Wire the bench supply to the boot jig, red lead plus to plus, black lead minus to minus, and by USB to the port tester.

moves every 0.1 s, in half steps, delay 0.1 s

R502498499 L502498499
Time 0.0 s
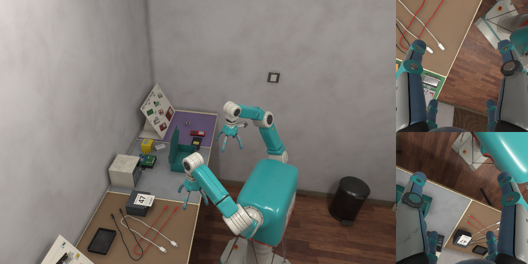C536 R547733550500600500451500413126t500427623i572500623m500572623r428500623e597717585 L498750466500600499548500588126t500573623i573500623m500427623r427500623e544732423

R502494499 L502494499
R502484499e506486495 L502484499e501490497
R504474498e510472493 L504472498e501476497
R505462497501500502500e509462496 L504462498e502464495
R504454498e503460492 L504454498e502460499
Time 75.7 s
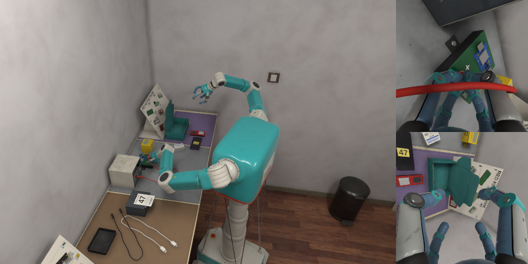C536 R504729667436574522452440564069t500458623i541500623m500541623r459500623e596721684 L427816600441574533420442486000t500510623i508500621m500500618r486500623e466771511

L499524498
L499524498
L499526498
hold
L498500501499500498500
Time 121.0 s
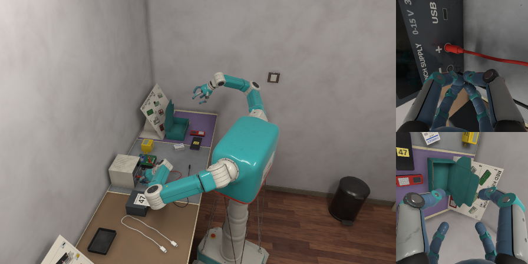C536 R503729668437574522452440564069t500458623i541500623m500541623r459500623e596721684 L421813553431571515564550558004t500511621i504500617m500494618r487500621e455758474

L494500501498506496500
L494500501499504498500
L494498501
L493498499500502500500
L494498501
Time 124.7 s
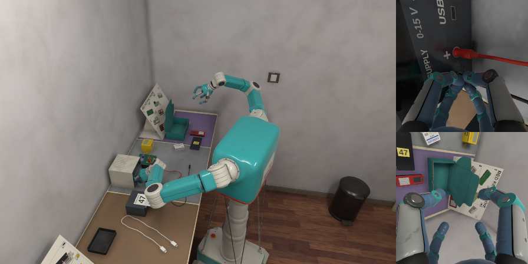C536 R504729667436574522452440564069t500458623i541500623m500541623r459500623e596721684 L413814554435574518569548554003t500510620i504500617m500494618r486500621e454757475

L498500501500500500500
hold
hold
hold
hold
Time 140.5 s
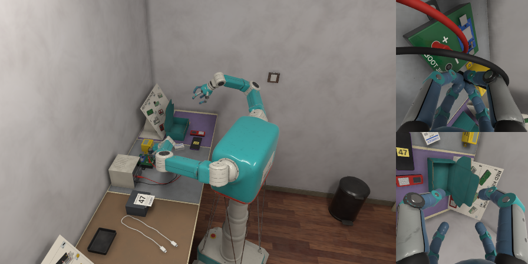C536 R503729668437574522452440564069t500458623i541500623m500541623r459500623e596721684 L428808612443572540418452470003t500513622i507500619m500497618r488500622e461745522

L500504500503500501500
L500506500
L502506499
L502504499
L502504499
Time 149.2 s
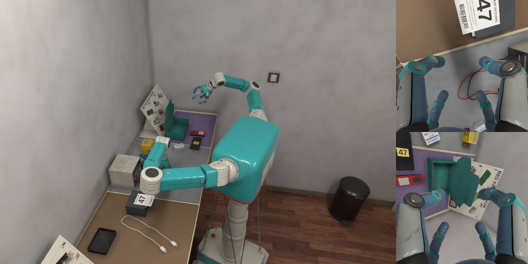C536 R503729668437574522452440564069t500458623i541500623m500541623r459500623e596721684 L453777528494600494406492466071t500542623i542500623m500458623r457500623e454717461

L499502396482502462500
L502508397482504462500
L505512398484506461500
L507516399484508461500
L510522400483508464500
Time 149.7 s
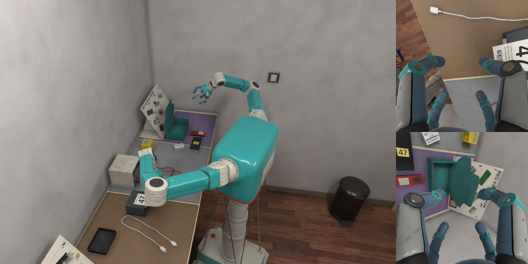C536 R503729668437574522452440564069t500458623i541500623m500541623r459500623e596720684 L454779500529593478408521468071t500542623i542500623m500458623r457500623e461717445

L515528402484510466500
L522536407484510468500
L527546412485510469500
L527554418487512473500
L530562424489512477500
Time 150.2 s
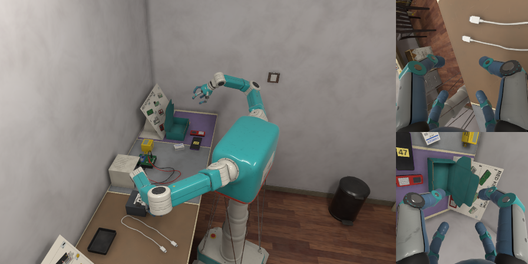C536 R503729668437574522452440564069t500458623i541500623m500541623r459500623e596720684 L460789474553576462415545471071t500542623i542500623m500458623r457500623e466721437

L532570436490508485500e505524491
L530576450493504490500e499526498
L527572467
L522562481
L515546489
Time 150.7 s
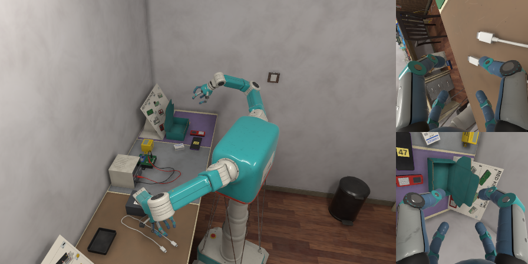C536 R503729668437574522452440564069t500458623i541500623m500541623r459500623e596721684 L467808460560566455420553472071t500542623i542500623m500458623r457500623e467728435

L510530493
L507514497
hold
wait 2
L503498496t500492500i492500500m500508500r508500500
L506500495t500488500i488500500m500512500r512500500
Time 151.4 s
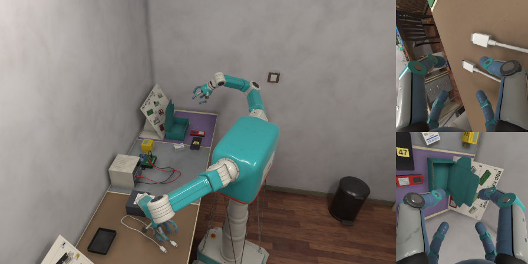C536 R503729668437574522452440564069t500458623i541500623m500541623r459500623e596721684 L469814459559567455420553472071t500542623i542500623m500458623r457500623e467732435

L511502495500502500500t500489500r512500500
L511502495t500493499i490500498m500510498r510500498
L511500495500502500500t500498500i497500500m500503500r504500500
L511500495t500493498i490500497m500510497r511500497
L510502493500502500500t500500501i501500501m500499501r500500501
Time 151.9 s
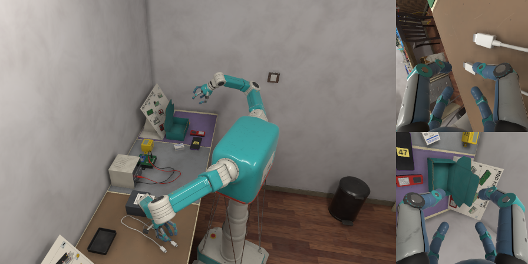C536 R503729668437574522452440564069t500458623i541500623m500541623r459500623e596721684 L471815457559567454419553473046t500530623i529500622m500471622r471500623e467732434

L510502493
L511502495t500503501
L511502495501502502500r497500500
L510502493
L508502494500502500500
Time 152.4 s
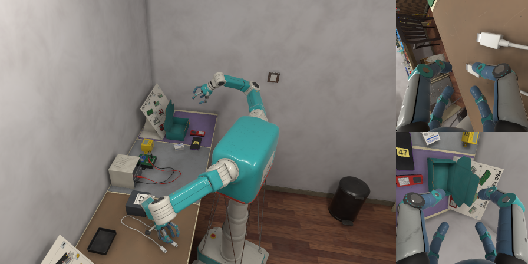C536 R503729668437574522452440564069t500458623i541500623m500541623r459500623e596721684 L474816456558567453419552475046t500530623i530500623m500470623r471500623e468731433

L509502496
L507502497
L507502497
L505504497500502500500
L505504497
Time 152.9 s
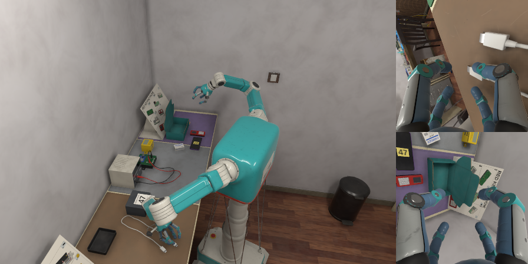C536 R503729668437574522452440564069t500458623i541500623m500541623r459500623e596721684 L476817455557567453418552476046t500530623i530500623m500470623r470500623e469732432

L504504498
hold
L502504499
L502506499
L501506497
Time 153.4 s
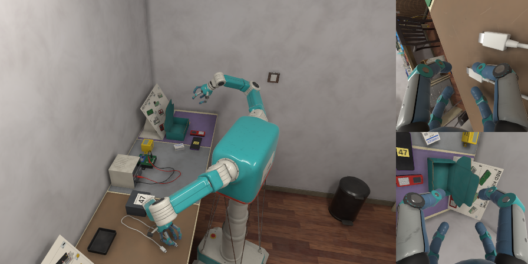C536 R503729668437574522452440564069t500458623i541500623m500541623r459500623e596721684 L476819454557567452418553476046t500530623i530500623m500470623r470500623e469733432

L499506498
L500506500
L503506501
L503508501
L502496499
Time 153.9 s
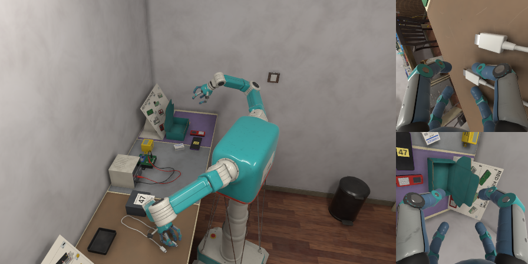C536 R503729668437574522452440564069t500458623i541500623m500541623r459500623e596721684 L476821454557567452418553476045t500529623i530500623m500470623r471500623e468734433

Lt500503501
hold
Lt500501500
hold
hold
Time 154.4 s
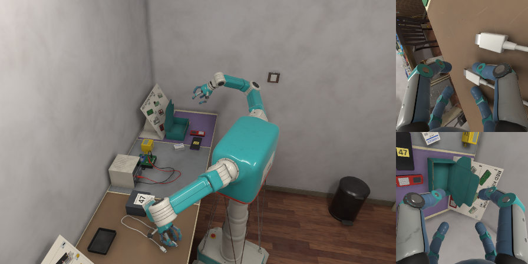C536 R503729668437574522452440564069t500458623i541500623m500541623r459500623e596721684 L476820454557567452418553476046t500530623i530500623m500470623r470500623e468734433

hold
L500496500
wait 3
L500496500500498500500
hold
L500500500
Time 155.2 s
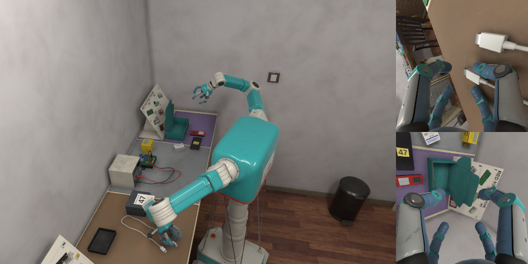C536 R503729668437574522452440564069t500458623i541500623m500541623r459500623e596721684 L476820454557567453419553476047t500530623i530500623m500470623r470500623e468734433

L500502500t500496500i495500500m500505500r504500500
L500504500t500488500i488500500m500513500r511500500
L502504499i488500500r511500500
L502504499t500488500i487500500m500513500r512500500
L502506499t500495500i494500499m500507499r505500500
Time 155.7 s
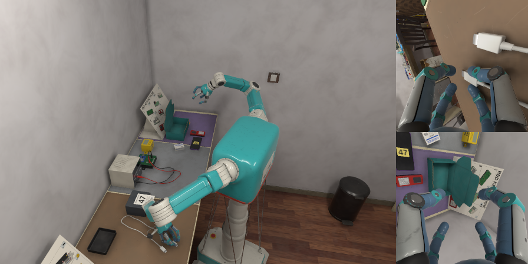C536 R503729668437574522452440564069t500458623i541500623m500541623r459500623e596721684 L476821454557567453419553476026t500520623i520500624m500480624r479500623e468734433

L502506499t500499499i496500499r501500499
L502506499t500492496i489500494m500511494r512500494
L502508499t500484491i479500487m500521486r523500487
L502508499t500479487i473500480m500527480r529500481
L501508497i481500485m500519485
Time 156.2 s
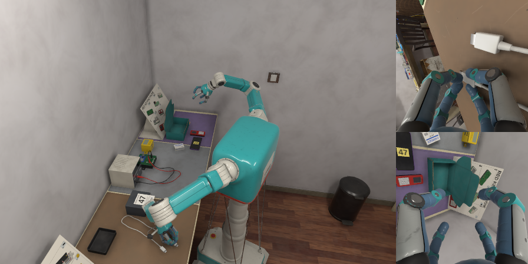C536 R503729668437574522452440564069t500458623i541500623m500541623r459500623e596721684 L476822455557567453419553476009t500517622i506500618m500495618r482500622e468735433

Li483500487m500517488r528500482
Lm500516488
hold
L501504497
L499484498
L497456499
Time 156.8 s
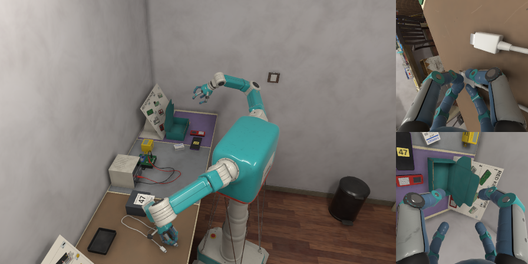C536 R504729668437574522452440564069t500458623i541500623m500541623r459500623e596721684 L476822455558567453419553476007t500516622i506500618m500496617r483500622e468735433

L496422500500498500500
L494400501500496500500
L491386500500488500500t500482490r529500481
L491378500499474498500
L487384502498458496500
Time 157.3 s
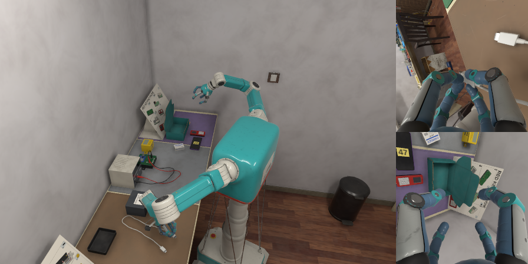C536 R503729668437574522452440564069t500458623i541500623m500541623r459500623e596721684 L474802455559567456419552472006t500515621i506500618m500496617r482500622e473723428

L487396504498448496500
L485404510500442496500
L484410512500440496500
L483412515500440496500
L482412518501442497500
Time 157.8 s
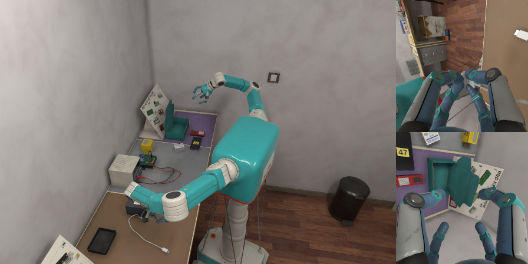C536 R503729667437574522452440564069t500458623i541500623m500541623r459500623e596721684 L470774458575565488443554438006t500515622i506500618m500496617r482500622e483711422

L480416518501442497500
L479416521502442495500
L480416523502440495500
L481418525503440496500
L480420527503442496500
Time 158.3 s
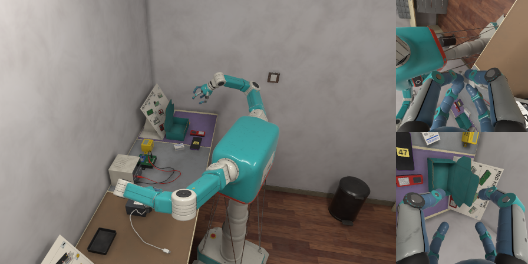C536 R503729668437574522452440564069t500458623i541500623m500541623r459500623e596721684 L464752464572563530486555418006t500515622i506500618m500496617r482500622e492705419

L478418528503442496500
L477418531503440496500e536492487
L478420533505442496500r530499481e538498486
L480422532505444496500r530499481e532508484
L481426529505448496500t500483490r530499480e531510485
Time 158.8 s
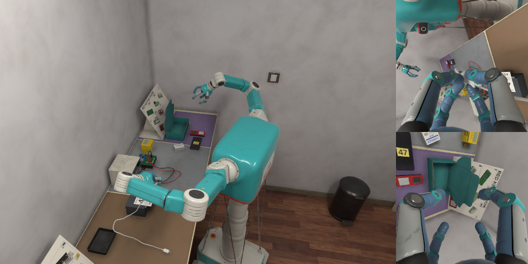C536 R503729668437574522452440564069t500458623i541500623m500541623r459500623e596721684 L457730474546561565532557424006t500515622i506500618m500496617r482500622e502702416

L481422529507446497500r530499480e532508487
L481418529507444497500r530499480e532504489
L483414530508442498500r530499480
L483412530508440498500r530498480
L484412527506440499500r530498480
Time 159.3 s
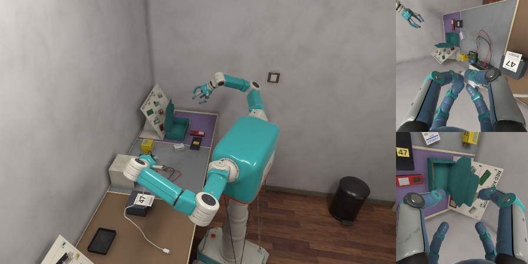C536 R503729667437574522452440564069t500458623i541500623m500541623r459500623e596720684 L451709483508556582566559453006t500515621i506500618m500496617r482500622e510703413

L486410527507442501500r530498480
L489408523509442500500r530498480
L492408521509442500500r530498480
L495408518505442502500r530498479
L497408517506442504500r530498479e462480518
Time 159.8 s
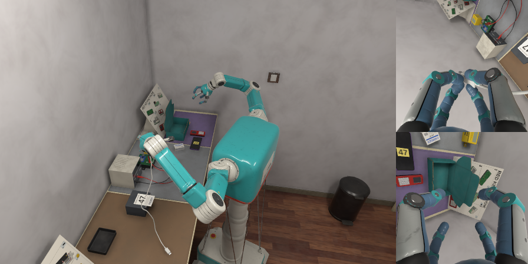C536 R503729667437574522452440564069t500458623i541500623m500541623r459500623e596720684 L445682490458550576579561503006t500515621i506500618m500496617r482500622e513698414

L499418512506448504500r530498479e431496522
L500432504506458504500r530498479e392510534
L499442498505464502500r530498479e361516557
L499440498504462503500r530498479e364498583
L498436501504460503500r530497479e399472590
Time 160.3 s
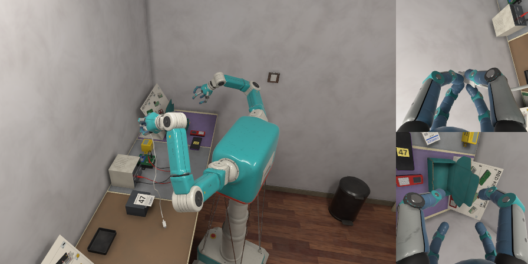C536 R503729667437574522452440564069t500458623i541500623m500541623r459500623e596720684 L444664491431546556570563534006t500515621i506500618m500496617r482500622e490699422

L504426505503458505500t499483490r530497479
L506424504502460504500t499483490r530497479e474432575
L505424502502466504500r530497479e508426549
L504432500500474504500r530497479e526436527
L504448498499482503500r530497479e526454517
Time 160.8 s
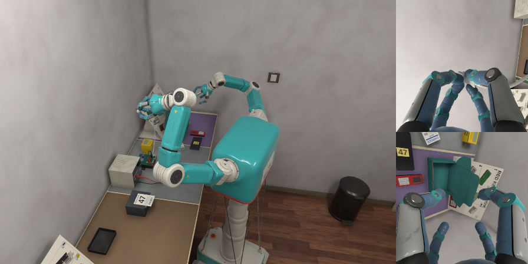C536 R503729668437574522452440564069t500458623i541500623m500541623r459500623e596720684 L444645492414543529551564558006t500515621i506500618m500496617r482500622e476685443

L503468496501490502500r530497479e518472509
L502486499r530497479
Lr530497479
Lr530497479
Lt499484491r531497479
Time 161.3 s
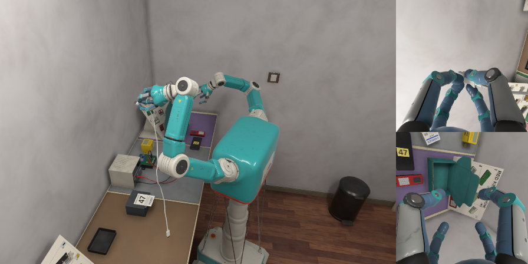C536 R503729667437574522452440564069t500458623i541500623m500541623r459500623e596721684 L444638491411541521545564562006t500515621i506500618m500496617r482500622e480678446

Lt499484491r531497479
Lt499484491r531496479
Lt499483491r531496479
Lt499483491r531496479
Lt499483490r531496479
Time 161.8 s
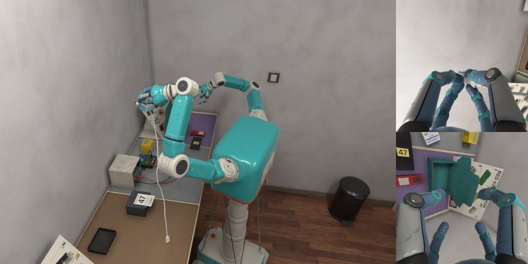C536 R503729668437574522452440564069t500458623i541500623m500541623r459500623e596721684 L444638491411541521545564562006t500515622i506500618m500496617r482500622e480678445

Lt499483490r531496479
Lt499483490r531496479
Lt499483490r531496478
Lt499483490r531496478
Lt499483490r531496478
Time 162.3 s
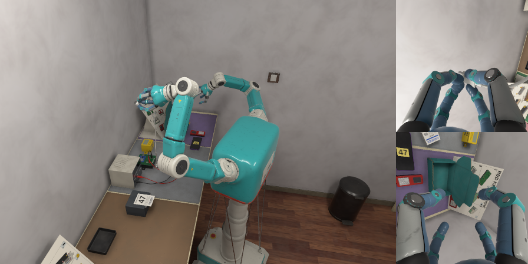C536 R503729668437574522452440564069t500458623i541500623m500541623r459500623e596721684 L444638491411541521545564562006t500515622i506500618m500496617r482500622e480678445

Lt499483490r531496478
Lt499483490r531496478
Lt499483490r531496478
Lt499483490r531496478
Lt499483490r531496478
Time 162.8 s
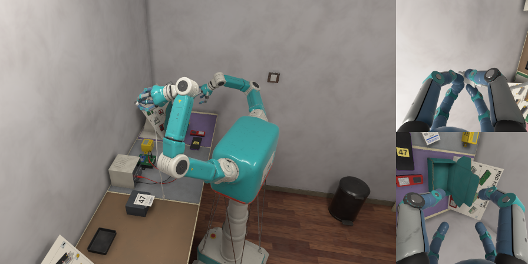C536 R503729668437574522452440564069t500458623i541500623m500541623r459500623e596721684 L444638491411541521545564562006t500515622i506500618m500496617r482500622e480678445

Lt499483490r531495478
Lt499484490r531495478
Lt499484490r531495478
Lt499484490r531495478
Lt499484491r531495479
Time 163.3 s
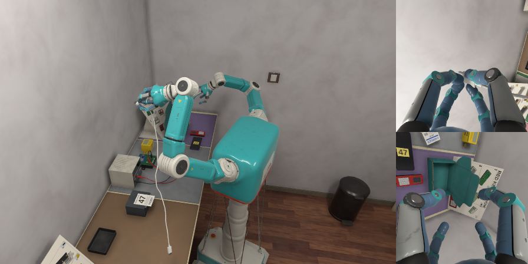C536 R503729668437574522452440564069t500458623i541500623m500541623r459500623e596721684 L444638491411541521545564562006t500515622i506500618m500496617r482500622e480678445

Lt499484491r531495478
Lt499484491r531495478
Lt499484491r531495478
Lt499484491r531495478
Lt499484491r531495478
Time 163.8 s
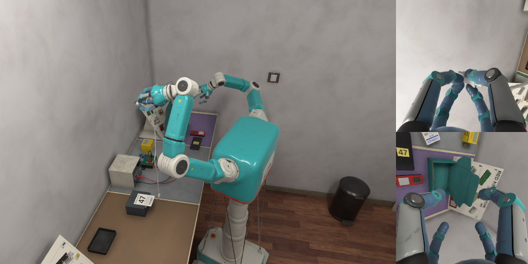C536 R503729668437574522452440564069t500458623i541500623m500541623r459500623e596721684 L444638491411541521545564562006t500515622i506500618m500496617r482500622e480678445

Lt499484491r531495478
Lt499484491r531495478
Lt499484491r531495478
Lt499484491r531495478
Lt499484491r531495478
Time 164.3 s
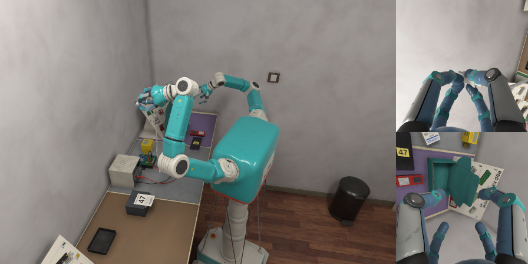C536 R503729668437574522452440564069t500458623i541500623m500541623r459500623e596721684 L444638491411541521545564562006t500515622i506500618m500496617r482500622e480678445

Lt499484491r531495478
Lt499484491r531495478
Lt499484491r531495478
Lt499484491r531495478
Lt499484491r531495478
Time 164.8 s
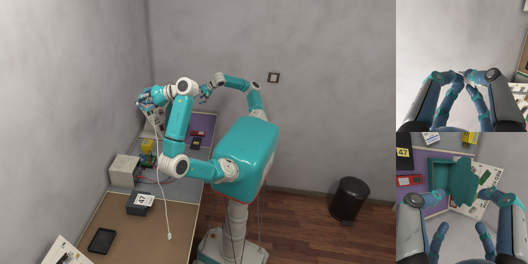C536 R503729668437574522452440564069t500458623i541500623m500541623r459500623e596721684 L444638491411541521545564562006t500515622i506500618m500496617r482500622e480678445

Lt499485491r531495478
Lt499485491r531495478
Lt499485492r531495478
Lt499484492r531495478
Lt499484492r531495478
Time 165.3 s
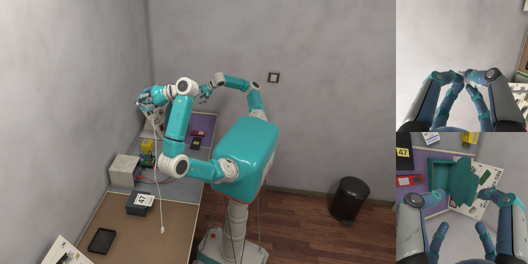C536 R503729668437574522452440564069t500458623i541500623m500541623r459500623e596721684 L444638491411541521545564562006t500515622i506500618m500496617r482500622e480678445

Lt499484491r531495478
Lt499484491r531495478
Lt499484491r531495478
Lt499484491r531495478
Lt499484491r531495478
